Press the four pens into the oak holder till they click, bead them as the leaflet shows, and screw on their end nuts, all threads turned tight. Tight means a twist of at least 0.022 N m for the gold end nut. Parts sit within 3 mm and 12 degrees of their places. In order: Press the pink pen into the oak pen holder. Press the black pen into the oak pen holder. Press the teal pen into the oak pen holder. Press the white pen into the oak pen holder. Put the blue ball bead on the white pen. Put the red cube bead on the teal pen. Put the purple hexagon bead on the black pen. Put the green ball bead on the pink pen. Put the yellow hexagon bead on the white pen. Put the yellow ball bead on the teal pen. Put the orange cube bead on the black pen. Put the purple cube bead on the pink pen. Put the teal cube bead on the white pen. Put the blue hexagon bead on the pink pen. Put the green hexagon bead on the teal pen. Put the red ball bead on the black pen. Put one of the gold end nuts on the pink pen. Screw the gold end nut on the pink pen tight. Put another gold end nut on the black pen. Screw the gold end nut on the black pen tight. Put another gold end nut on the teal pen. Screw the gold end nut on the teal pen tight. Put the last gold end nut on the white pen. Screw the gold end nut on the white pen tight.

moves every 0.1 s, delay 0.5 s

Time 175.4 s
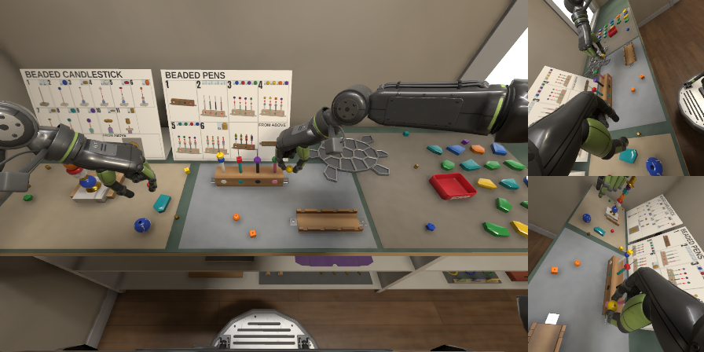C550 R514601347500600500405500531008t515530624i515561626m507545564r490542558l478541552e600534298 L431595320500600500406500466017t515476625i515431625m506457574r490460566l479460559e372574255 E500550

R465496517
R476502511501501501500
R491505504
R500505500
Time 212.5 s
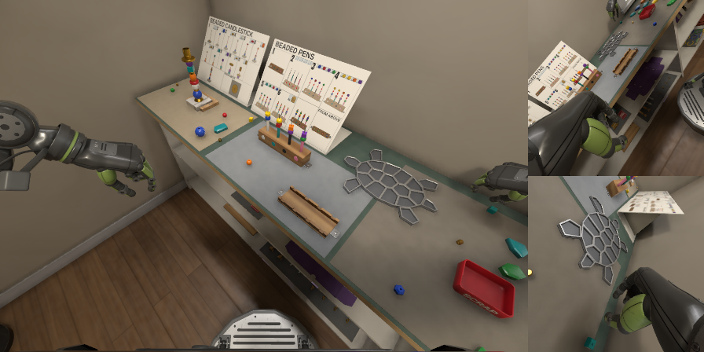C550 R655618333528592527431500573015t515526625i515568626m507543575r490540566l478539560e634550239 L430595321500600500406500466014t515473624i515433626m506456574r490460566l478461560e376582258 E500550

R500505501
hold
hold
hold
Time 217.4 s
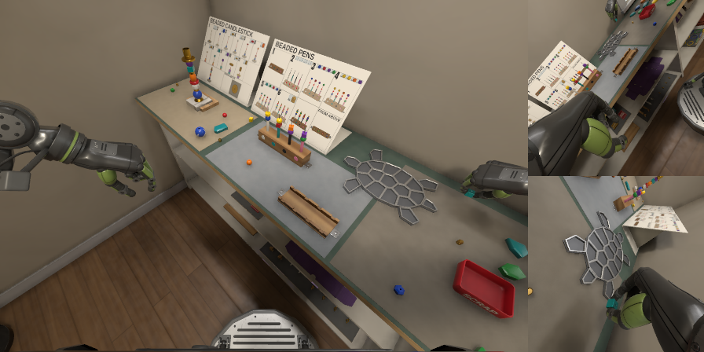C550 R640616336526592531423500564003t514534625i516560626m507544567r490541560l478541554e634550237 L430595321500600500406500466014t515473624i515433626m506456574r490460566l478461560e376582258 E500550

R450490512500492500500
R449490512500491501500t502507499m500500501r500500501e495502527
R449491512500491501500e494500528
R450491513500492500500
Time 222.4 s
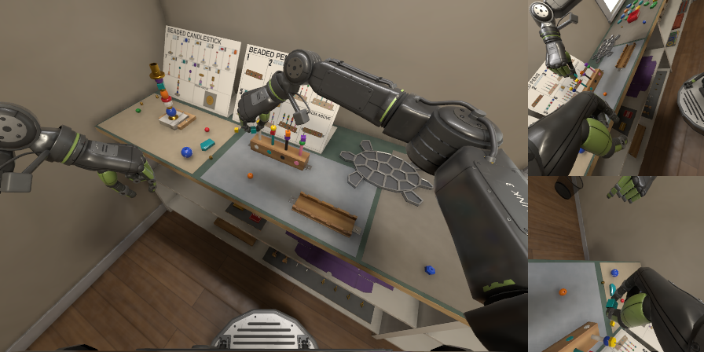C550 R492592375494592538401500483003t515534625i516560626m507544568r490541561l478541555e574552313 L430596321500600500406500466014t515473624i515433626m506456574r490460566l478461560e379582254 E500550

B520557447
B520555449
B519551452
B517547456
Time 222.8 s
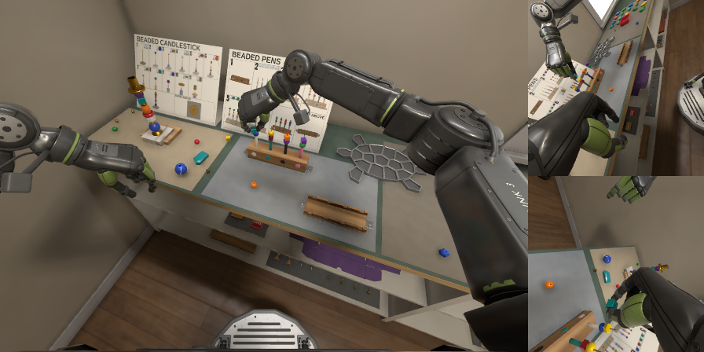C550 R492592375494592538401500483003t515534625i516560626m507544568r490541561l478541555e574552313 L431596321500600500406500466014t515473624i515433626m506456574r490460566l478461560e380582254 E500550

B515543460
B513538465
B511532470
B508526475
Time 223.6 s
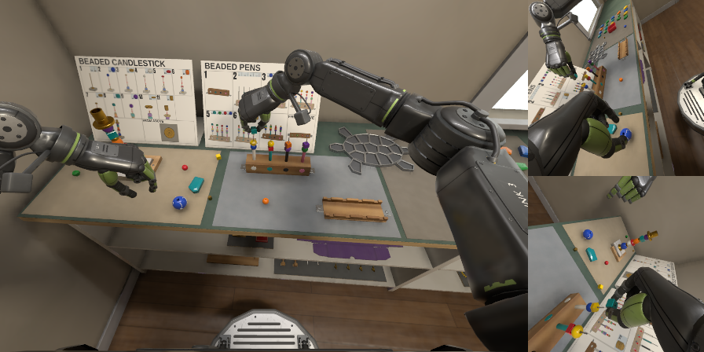C551 R493592374494592538401500483003t515534625i516560626m507544568r490541561l478541555e575552312 L431596320500600500406500466014t515473624i515433626m506456574r490460566l478461560e379582255 E500550

hold
hold
hold
hold
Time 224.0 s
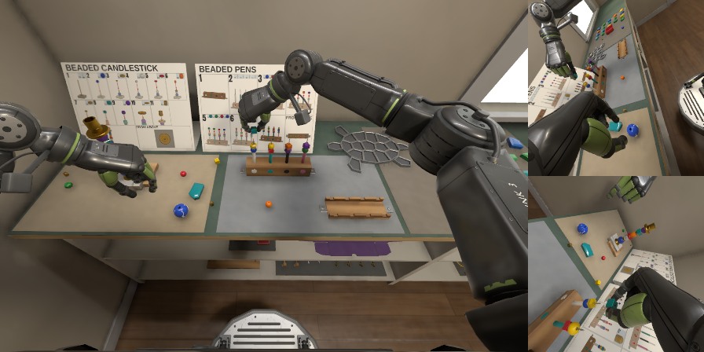C550 R493592374494592538401500483003t515534625i516560626m507544568r490541561l478541555e574552311 L431596320500600500406500466014t515473624i515433626m506456574r490460566l478461560e378582256 E500550

hold
hold
hold
R500503498 Le500504503
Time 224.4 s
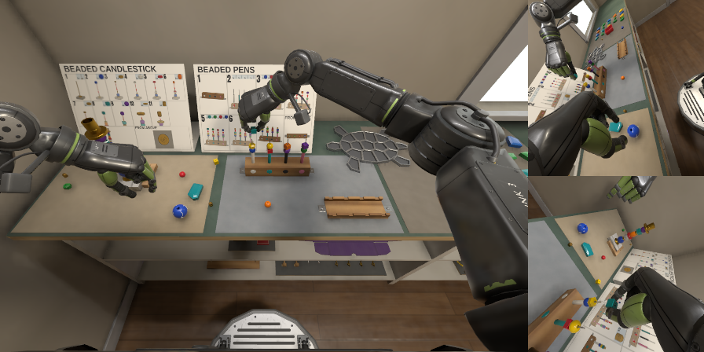C550 R492592374494592538401500483003t516534625i516560626m507544568r490541561l478541555e573552312 L431596320500600500406500466014t515473624i515433626m506456574r490460566l478461560e376582257 E500550

R497507497
R498509497
R500506499
R501505499
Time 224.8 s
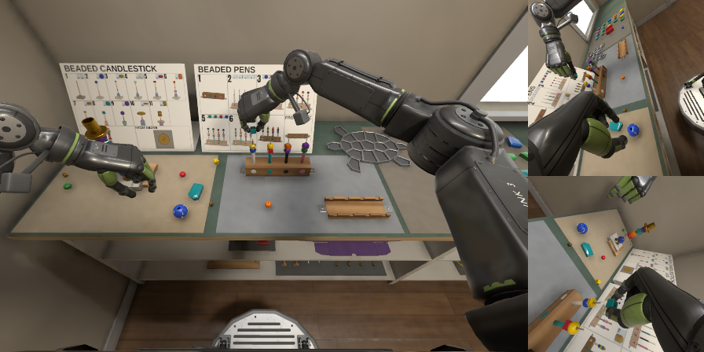C550 R492592374494592538401500483003t515534625i516560626m507544568r490541561l478541555e573552312 L431596320500600500406500466014t515473624i515433626m506456574r490460566l478461560e377582257 E500550

Rt500508498
hold
hold
R501501499
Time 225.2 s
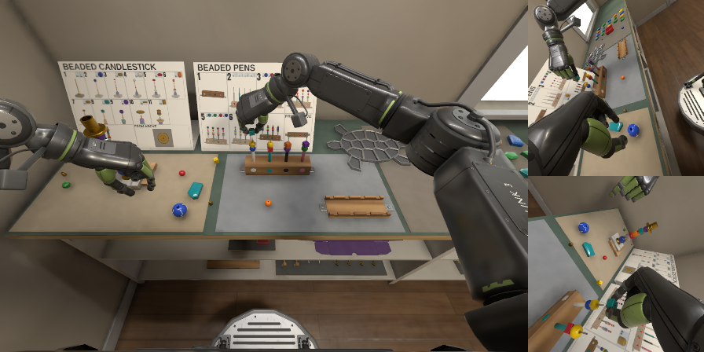C550 R491594374494592538401500483003t516534625i516560626m507544568r490541561l478541555e572553312 L431595320500600500406500466014t515473624i515433626m506456574r490460566l478461560e377581258 E500550

R501504499
R501509499
R501511499
R501510499
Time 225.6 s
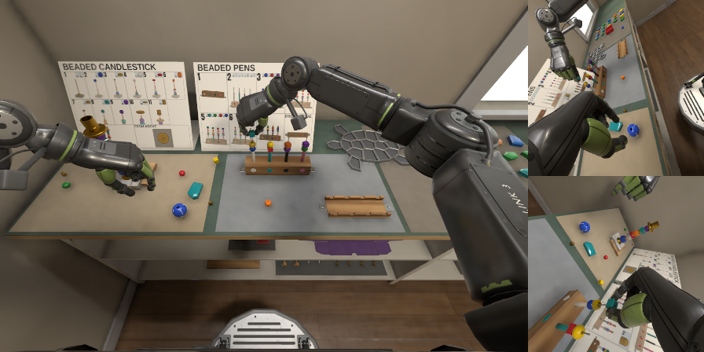C550 R491595374494592538401500483003t515534625i516560626m507544568r490541561l478541555e572554312 L431595320500600500406500466014t515473624i515433626m506456574r490460566l478461560e376581257 E500550

R501507499
R501503499
hold
hold
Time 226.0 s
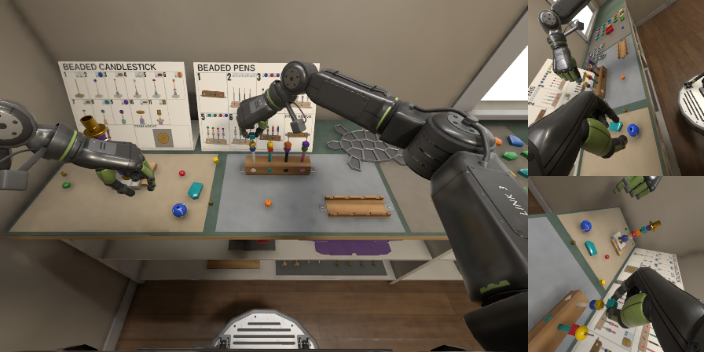C550 R491598374494592538401500483003t515534625i516560626m507544568r490541561l478541555e572555312 L431595320500600500406500466014t515473624i515433626m506456574r490460566l478461560e377581258 E500550

R501499499500502501500t500504499i500496499
R501499499500503502500t500501500i500500501
Rt500498500i500502500
Rt500495500i500504499
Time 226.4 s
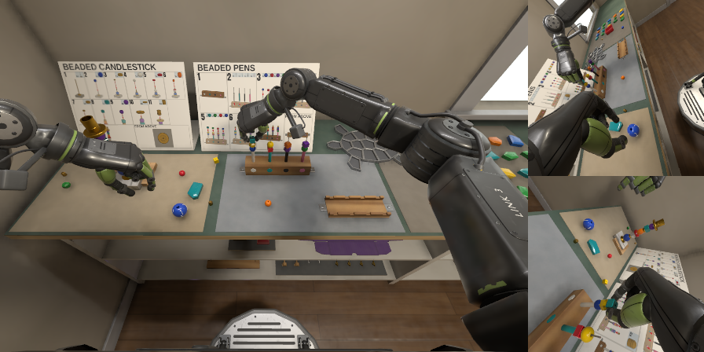C550 R491601374494592538401500483003t515534625i516560626m507544568r490541561l478541555e572557311 L431595320500600500406500466014t515473624i515433626m506456574r490460566l478461560e376581258 E500550

Rt500491499i499508498m500500502r500500501l500500501
Ri499507499r500500502l501499503
R501498499t500498499i499501499r500500503l501498503
R502488498500499499500t500497500i500503500m499500502l501499503
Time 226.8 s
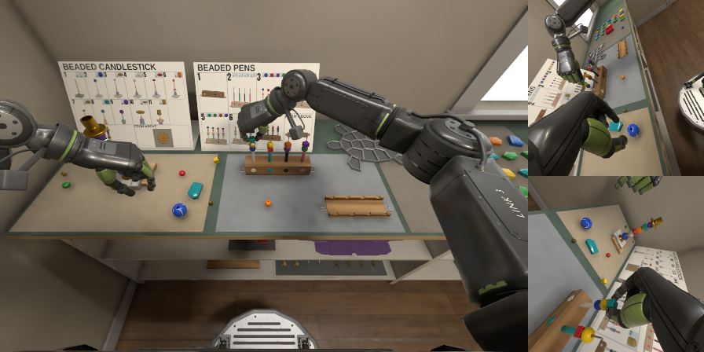C550 R491601374493592538401499486004t515533625i515562627m507544568r490541561l478541555e573557311 L431595320500600500406500466014t515473624i515433626m506456574r490460566l478461560e377581257 E500550

R505478497500498498500i500502500m499500502r500500502l500500502
R521481493499502499500r500500502l500500502e518489496
R541492488497508501500m500500502e540493488
R552501485497510502500m500500502e549498482
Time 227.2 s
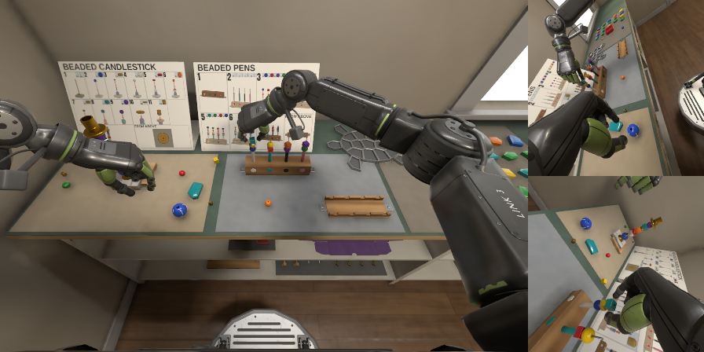C550 R491601374493592538401499486016t515525625i515569625m507544570r490541562l478540556e573557311 L431595320500600500406500466014t515473624i515433626m506456574r490460566l478461560e377581258 E500550

R553506484496510502500r500499501
R552508484496511502500m500500502
R552508485496511501500m500500501
R552508485496510501500
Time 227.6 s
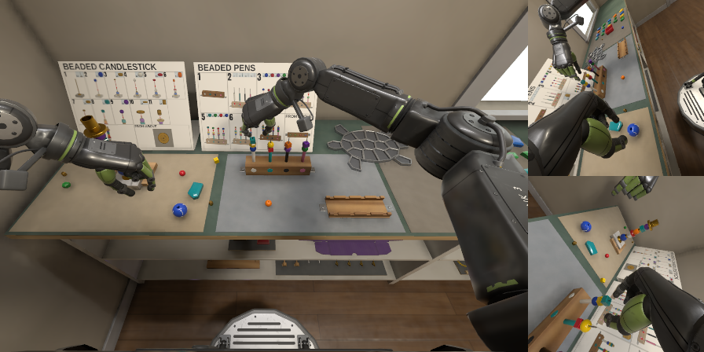C550 R498595372495593537401500488018t515524625i515570625m506544572r490541565l479539559e577554311 L431595320500600500406500466014t515473624i515433626m506456574r490460566l478461560e377581257 E500550

R552508484496510502500e535501470 L500499499
R552508484496511502500e532499469
R552508485496511501500e528500469
R552509485495511501500e526501467
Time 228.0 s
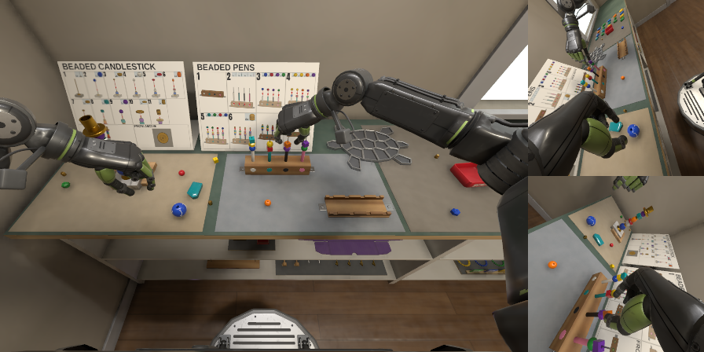C550 R520597365498595533400497504019t515523625i515571625m506544574r490540566l479539560e597554301 L430594320500600500406500466014t515473624i515433626m506456574r490460566l478461560e376581258 E500550

R552508485496510501500e523500467
R552508485496510501500e521499466
R552508485496511502500
R552508485496511502500
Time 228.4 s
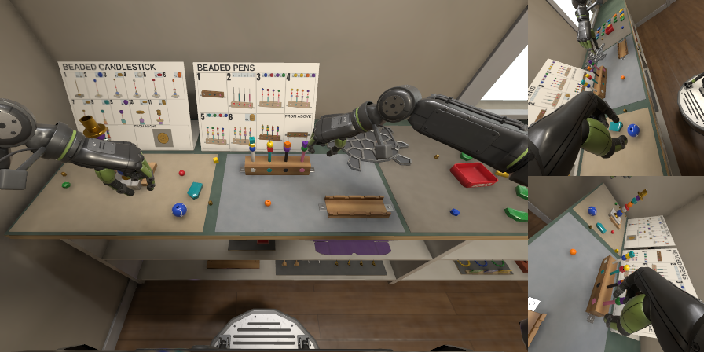C550 R543602359501596527402495521019t515523625i515571625m506544574r490540566l479539560e614555287 L430594321500600500406500466014t515473624i515433626m506456574r490460566l478461560e376581258 E500550

R552508485496510501500
R552508484496510501500
R552508485496511501500
R551508485496511501500
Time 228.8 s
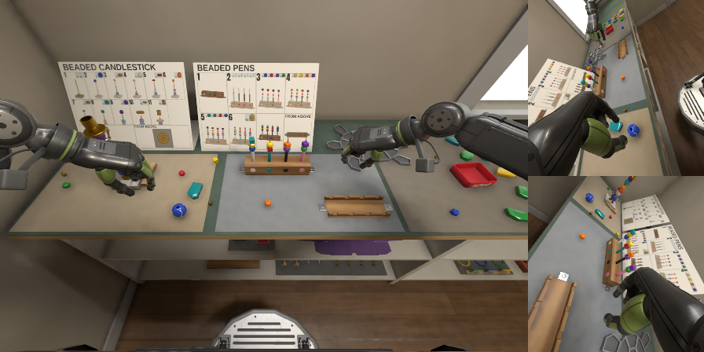C550 R567606352502598521407494537019t515523625i515571625m506544574r490540566l479539560e624555272 L430595321500600500406500466014t515473624i515433626m506456574r490460566l478461560e376581258 E500550

R551508485496511501500
R552508485496511501500
R552508485496510501500
R552508485496510501500
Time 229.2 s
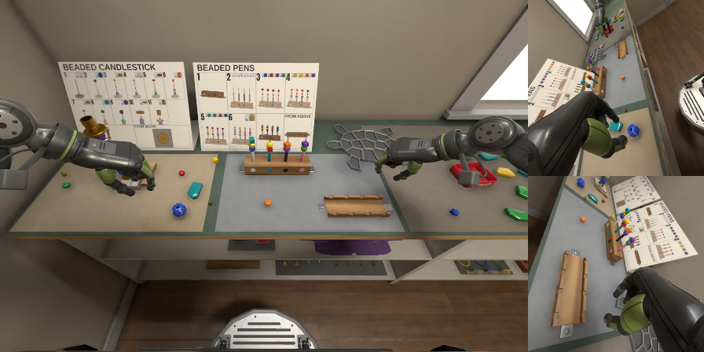C550 R590610346503599515415495552019t515523625i515571625m506544574r490540566l479539560e630555258 L430595321500600500406500466014t515473624i515433626m506456574r490460566l478461560e376581258 E500550

R551507485497511501500
R551509485496511501500
R549511486496510501500
R534516490498507501500
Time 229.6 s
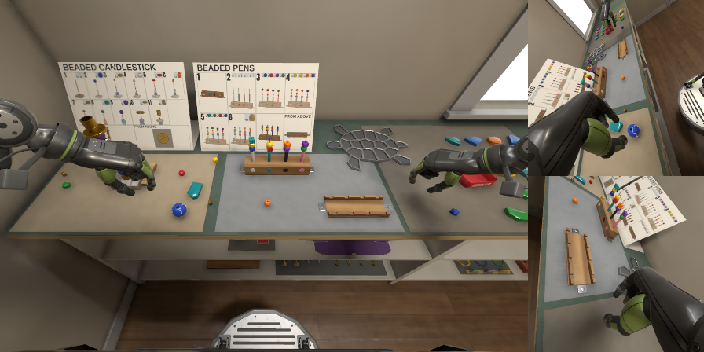C550 R613614339502600508425496566019t515523625i515571625m506544574r490540566l479539560e632553249 L430595321500600500406500466014t515473624i515433626m506456574r490460566l478461560e376581258 E500550

R517521494499504500500
R505518497
R500511499
R499505500
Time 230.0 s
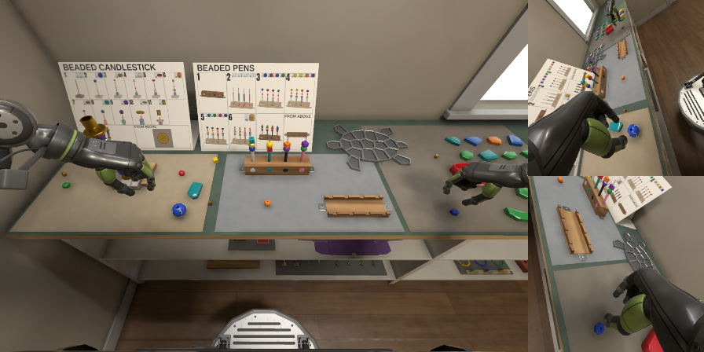C550 R636619333500600502436499577019t515523625i515571625m506544574r490540566l479539560e633553246 L430595321500600500406500466014t515473624i515433626m506456574r490460566l478461560e376581258 E500550

hold
hold
hold
R499498499
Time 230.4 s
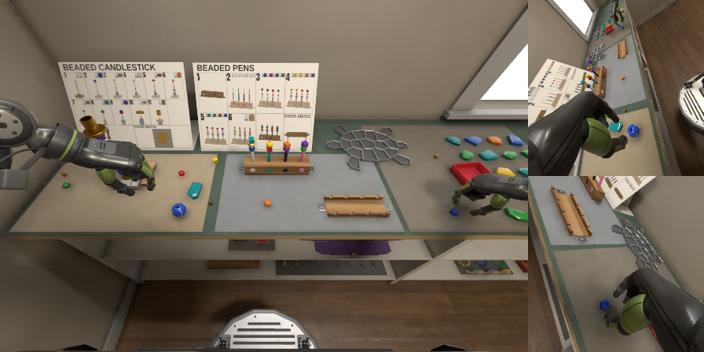C550 R643627330500600500440500580019t515523625i515571625m506544574r490540566l479539560e632555247 L430595321500600500406500466014t515473624i515433626m506456574r490460566l478461560e376581258 E500550

hold
R498498499
hold
hold
R499498500
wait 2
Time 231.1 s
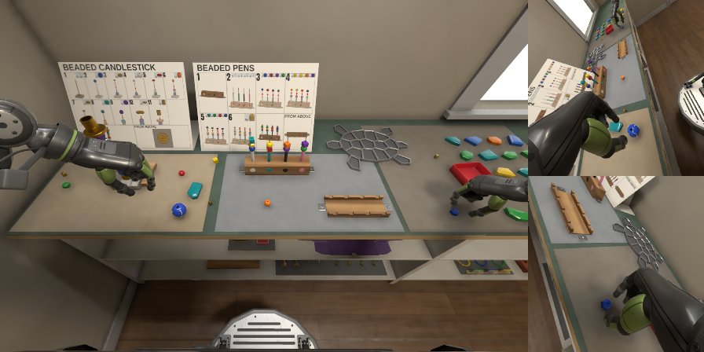C550 R643628330500600500440500580019t515523625i515571625m506544574r490540566l479539560e632556248 L430595321500600500406500466014t515473624i515433626m506456574r490460566l478461560e376581258 E500550

R498502500
R496506500
R497510500e500500506
R498512500
R499509500
R499506498
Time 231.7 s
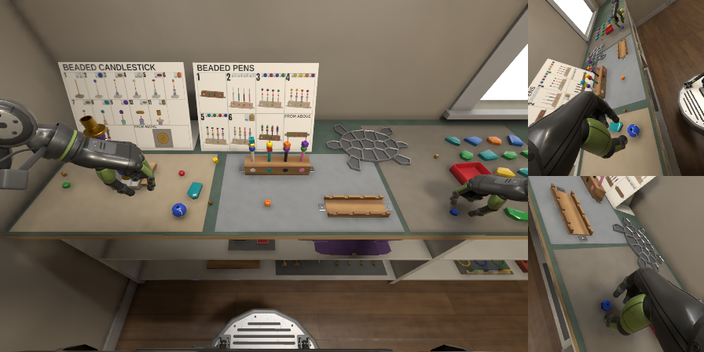C550 R643628330500600500440500580019t515523625i515571625m506544574r490540566l479539560e632555248 L430595321500600500406500466014t515473624i515433626m506456574r490460566l478461560e376581258 E500550

R499502499
hold
hold
hold
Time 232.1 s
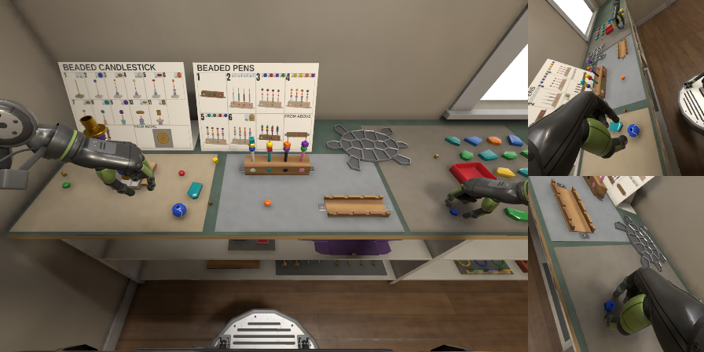C550 R642632331500600501440500580019t515523625i515571625m506544574r490540566l479539560e632556250 L430595321500600500406500466014t515473624i515433626m506456574r490460566l478461560e376581258 E500550

Rt500507500i500495500
hold
Ri500494500
Rt500506500i500494500
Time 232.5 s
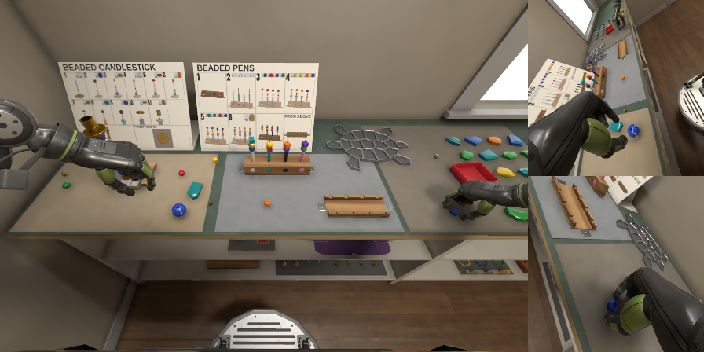C550 R642634331500600500440500580019t515523625i515571625m506544574r490540566l479539560e632557250 L430595321500600500406500466014t515473624i515433626m506456574r490460566l478461560e376581258 E500550

Rt500506500i500494500
Ri500494500
Rt501503499i501496499
Rt501507497i501492497m500500497r500500498l500500498
R500499499t501508497r500500497l501500497
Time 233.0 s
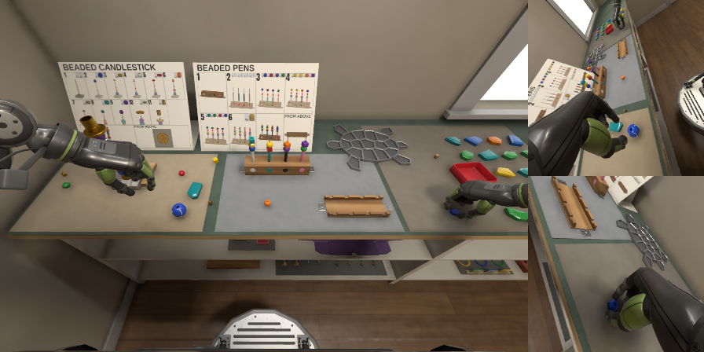C550 R642634331500600500440500580009t515530625i515566626m506544574r490540566l479539560e632557250 L430595321500600500406500466014t515473624i515433626m506456574r490460566l478461560e376581258 E500550

Rt501511497i501491498m500500497
Rm500500497r500500497l501501497
Rm500500497r500500497
hold
R499493500t501509498m500500497r500500497l500500498
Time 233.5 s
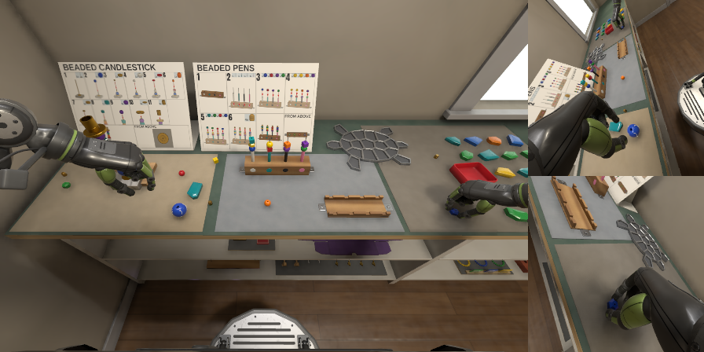C550 R642634331500600500440500580006t515532625i515562626m506544574r490540566l479539559e632557250 L430595321500600500406500466014t515473624i515433626m506456574r490460566l478461560e376581258 E500550

R499483500
R495471501
R486460504500499500500m500500497r500501499l500501499
R473461509500497500500
